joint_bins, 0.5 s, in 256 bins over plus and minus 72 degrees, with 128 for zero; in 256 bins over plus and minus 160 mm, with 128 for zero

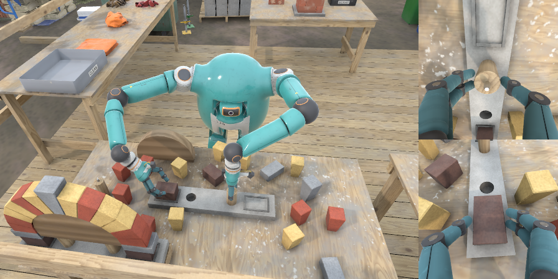R joints 79 80 -68 88 132 -61 11, 528 -251 857, 2 65 -76, 100 -1 1, 59, tips 0 -38 145, 12 39 147, -12 39 147. L joints 121 42 -100 86 -73 70 65, 528 46 865, -1 -1 -100, 100 0 -1, 44, tips 0 30 145, 12 -31 146, -12 -30 146. Torso joints 418. Base. Camera 1215 91 1795, -72 -14 -68, -15 99 -4

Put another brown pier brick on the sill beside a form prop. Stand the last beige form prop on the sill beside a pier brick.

142 137 126 112 120 98 148 129 128 126 128 128 128 128 128 128 128 138 126 130 141 131 134 126 154 128 137 128 128 121 128 128 120 128 129 128 128 128
